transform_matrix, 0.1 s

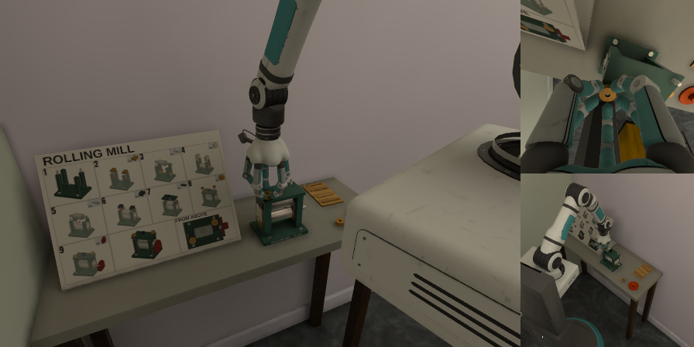R 561 -45 961, 0 0 -100, -79 -61 0, 29, tips 0 -23 146, 21 -7 146, 13 18 146, -13 18 146, -21 -6 146. Base. Camera 45 405 1364, 68 -57 -46, -64 -77 0
matrix: 0.608 -0.794 0.000 0.561 -0.794 -0.608 0.000 -0.045 0.000 0.000 -1.000 0.961; gripper: 0.029; thumb: 0.000 -0.023 0.146; index: 0.021 -0.007 0.146; middle: 0.013 0.018 0.146; ring: -0.013 0.018 0.146; little: -0.021 -0.006 0.146
base: 0.000 0.000 0.000

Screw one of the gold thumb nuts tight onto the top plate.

matrix: 0.892 -0.452 0.003 0.561 -0.452 -0.892 0.003 -0.045 0.001 -0.004 -1.000 0.961; gripper: 0.035; thumb: 0.000 -0.026 0.147; index: 0.024 -0.008 0.147; middle: 0.015 0.021 0.146; ring: -0.014 0.020 0.146; little: -0.024 -0.008 0.146
